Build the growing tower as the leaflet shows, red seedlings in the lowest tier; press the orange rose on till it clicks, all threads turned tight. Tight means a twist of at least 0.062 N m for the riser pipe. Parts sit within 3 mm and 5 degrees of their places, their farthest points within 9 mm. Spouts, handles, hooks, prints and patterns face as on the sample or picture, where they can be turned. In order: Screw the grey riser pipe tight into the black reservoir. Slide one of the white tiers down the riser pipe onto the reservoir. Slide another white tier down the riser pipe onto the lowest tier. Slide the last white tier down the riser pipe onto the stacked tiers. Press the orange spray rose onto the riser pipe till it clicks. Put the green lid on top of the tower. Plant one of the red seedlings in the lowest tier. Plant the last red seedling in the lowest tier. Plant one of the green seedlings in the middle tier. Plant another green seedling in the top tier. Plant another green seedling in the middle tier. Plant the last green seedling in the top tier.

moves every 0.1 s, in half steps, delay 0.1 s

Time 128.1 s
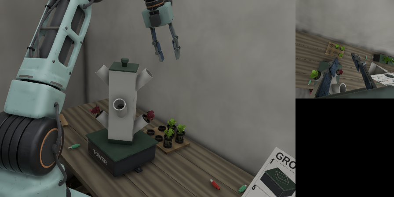C523 R529561496536593510589469466053e469502408

B495473510
B496476510
B496478509
B496481507
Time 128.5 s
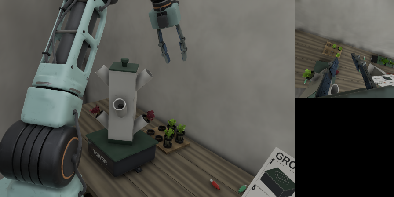C523 R534561492536593511590469468053e476502402

B497484506
B498488505
B499491504
B499494502
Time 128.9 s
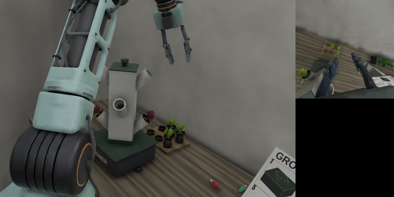C523 R537561490535593511590469470053e480502400

hold
hold
hold
R500522506503494501500
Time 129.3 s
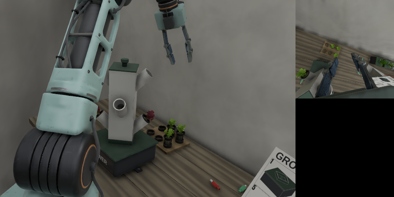C523 R537561490535593511590469470053e481502399

R502546514508488504500
R505574523511482507500
R505594530513478508500
R505606534514474510500
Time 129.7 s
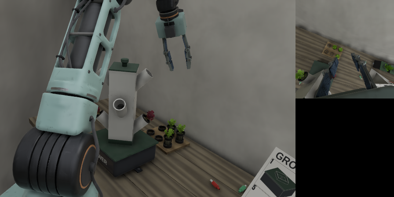C523 R538573493530593520594474478053e484502398

R505614536516470512500
R507614536517470514500
R505616536515472514500
R505616536513472515500
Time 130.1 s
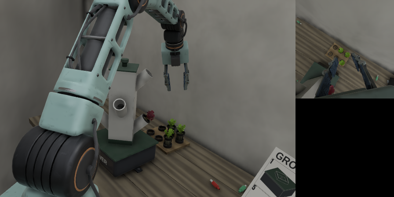C523 R539598501515593535599485497053e495508401

R508618537513470515500
R510610537513472515500
R506596532511474513500
R503576524508480512500
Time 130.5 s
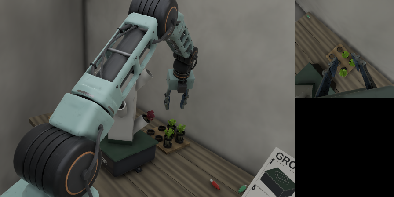C523 R540623509496590543598495518053e512524406

R505552517507488508500
R502524508503494503500
hold
hold
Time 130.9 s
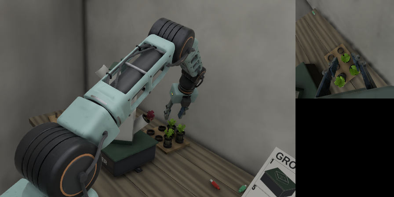C523 R541633512488588545597500526053e518531407

hold
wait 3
R498502501
hold
hold
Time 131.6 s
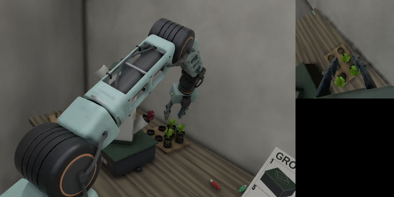C523 R541633512488588545597500526053e518531407

hold
R500520500501498502500
R501540502
R502548506
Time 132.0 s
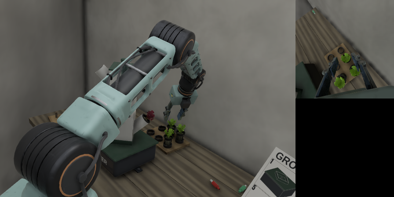C523 R541638512487588545596501527053e519534408

R499542509
R499534509
R498528507
R499514503
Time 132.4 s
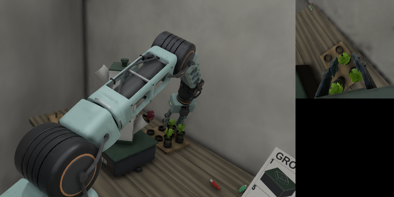C523 R540646514487588545596501527053e520540411

hold
hold
hold
R500500500500500500485
hold
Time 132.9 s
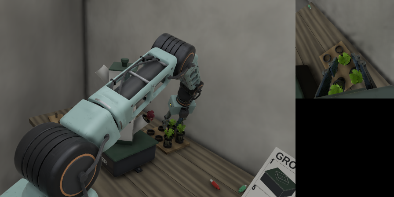C523 R540646513487588545596500527053e520541411

hold
hold
hold
R501502502
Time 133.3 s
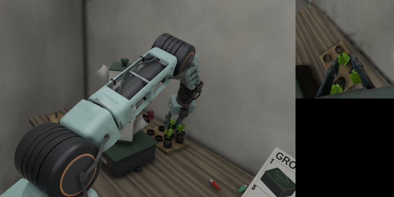C523 R540646513487588545596500527039e520541411

hold
hold
hold
R499480498
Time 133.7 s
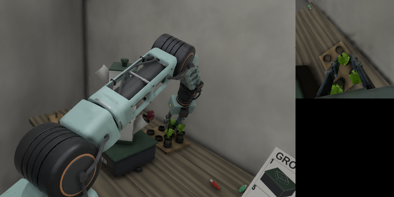C523 R540646514487588545596501527039e520541411

R499458498
R500438500
R499432496499502503500
R494414489497506511500
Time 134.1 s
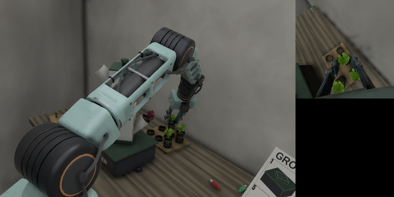C523 R540636513487588545597501526039e518533408

R491398480496508520500
R490384474494510527500
R488382470494512529500
R488384468494512529500
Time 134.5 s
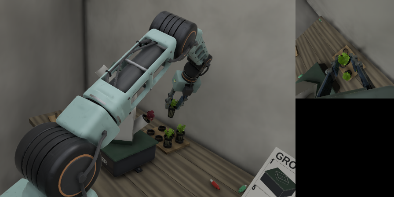C523 R538614509477587544597516519039e518523401

R487384464494512529500
R484386463496510528500
R483384459497510530500
R482386451497512530500
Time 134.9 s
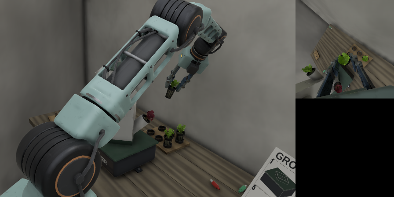C523 R535588501463582544593537509039e518515393

R479394448499512530500
R474402437499512530500
R472414425499510530500
R470436417500510527500
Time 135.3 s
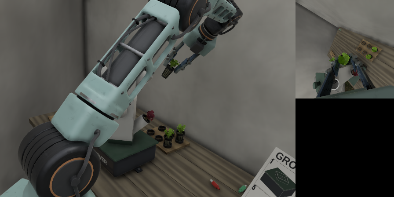C523 R530565488451573547583556499039e516503379

R467460416500510525500
R472480431500506521500
R482494451500504515500
R492500473
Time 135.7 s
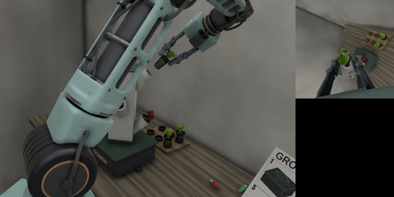C523 R524557472443564552572569495039e510494366

hold
R500502500
hold
hold
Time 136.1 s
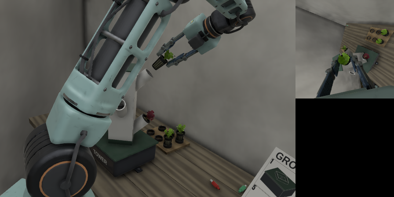C523 R524557470442563552571570494039e510494366

hold
R492514502501500504500
R484530503504502505500
R480536502
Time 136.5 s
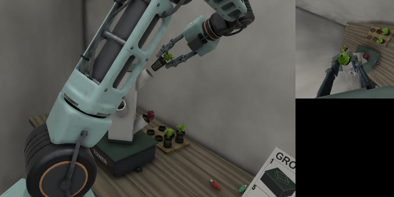C523 R522560470441561553569572495039e510494366

R473530502
R470530503
R471528503
R477522501
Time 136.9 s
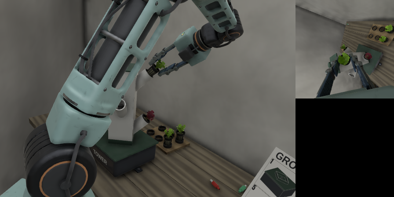C523 R516567471441560554569572495039e509493366

R483516499
R492510501
hold
R500502500
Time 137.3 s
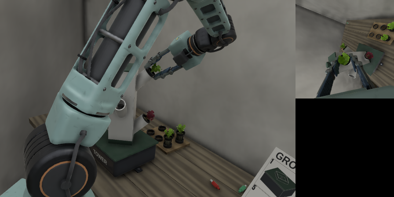C523 R514569471441560554569572495039e509493366

hold
R500502500500500500514
hold
hold
hold
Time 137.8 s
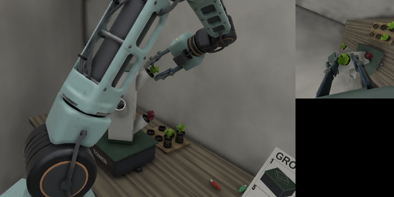C523 R514569471441560554569572495053e509493366

hold
hold
R515484493
R531470486
R553464483501500496500
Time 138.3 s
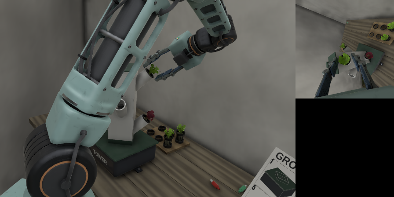C523 R516567470441560554569572495053e509493365

R569474485499498490500
R582514493498498480500
R585560504497496471500
R569592514497496470500
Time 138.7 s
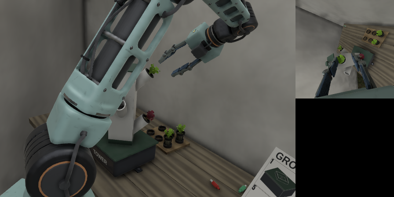C523 R532567467447567552577564495053e514497367

R548606520496498468500
R531614524495498466500
R517616528496498468500
R506616532498498467500
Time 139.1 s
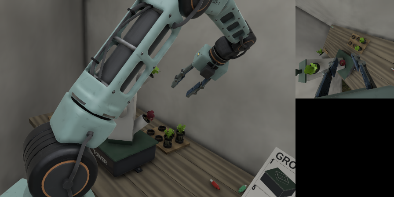C523 R541590472463579548590544497053e517502374

R498616532497498465500
R489618537497498465500
R482612543498498467500
R474602544497498470500
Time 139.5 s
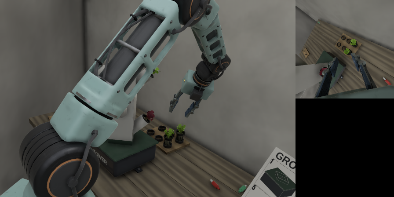C523 R541616480482587546598521498053e516507385

R470588543497498471500
R474566536499500477500
R482542522501500483500
R491520511
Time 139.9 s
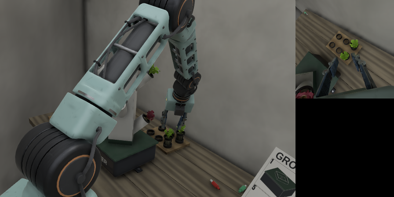C523 R535633488498589545600502500053e510512396

R495506504
hold
hold
hold
R502518506
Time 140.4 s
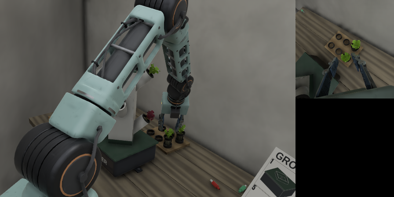C523 R535635489500589545600500500053e510512397

R506536511
R504544511
R503538510
R500530506500500500500
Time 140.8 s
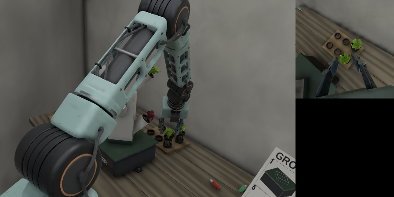C523 R535642491500589545600500500053e513518401

R501524504
R501514502
hold
hold
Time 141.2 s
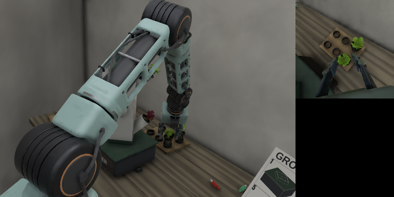C523 R535646492500589545600500500053e514520402

R500500500500500500485
hold
hold
hold
hold
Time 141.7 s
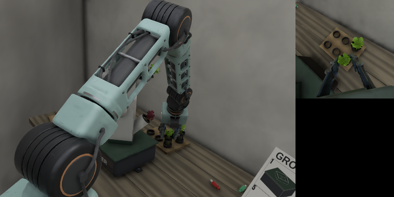C523 R535646492500589545600500500040e514520402

hold
hold
hold
R500480500
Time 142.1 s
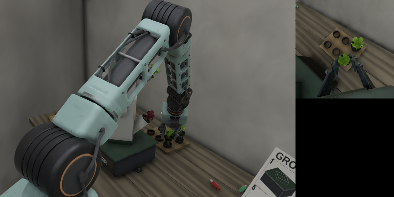C523 R535646492500589545600500500039e514520402

R500458500
R501444497
R506436492499496498500
R521440472499484492500
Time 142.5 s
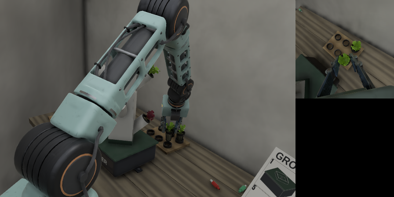C523 R536635491500589545600499501039e510513398

R536442455502474487500
R538446442501470485500
R531446438501468483500
R521446433503468482500
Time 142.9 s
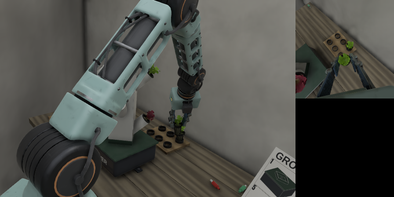C523 R543623479500589546597488523039e514505384

R514448431505468484500
R504450427506468486500e496462422
R495452426506468486500e487462420
R483454428506468486500e484466417
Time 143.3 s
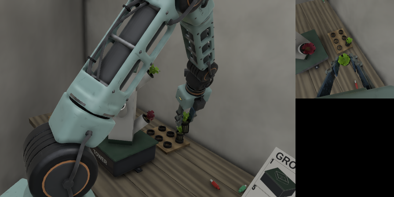C523 R545611464499586551586475544039e513496366

R477456428506468486500
R469458430508468487500
R462462434508468487500
R455464437509470489500
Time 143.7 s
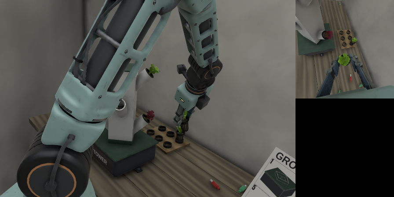C523 R538601448496583556570463561039e506489348

R450466440510470491500
R451472451508472493500e451482452
R449474457508472493500e446482469
R447476464509474495500e445486473
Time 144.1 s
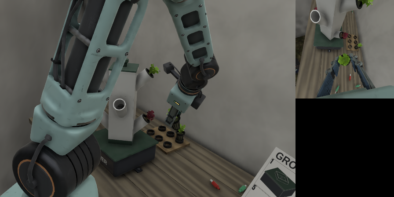C523 R527594437490579560553453571039e495485337

R444478468509476495500e456492468
R443478472509476495500e484502444
R438474478511474496500e511516417
R427472481515470495500e518524410
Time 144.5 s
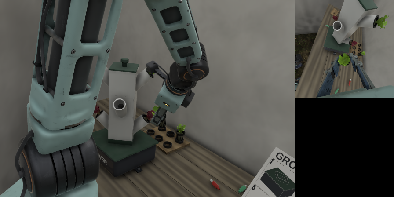C523 R515588430482575564537445575039e490485325

R417472491515468495500e527530420
R413474504515468495500e539532437
R417478518516468497500e547528464
R424482526516468499500e562528485
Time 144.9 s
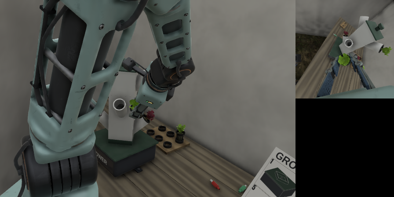C523 R496583431469568567516435574039e497491311

R438486528513474500500e565526498
R455490523510482499500
R473494515506488500500
R489498506
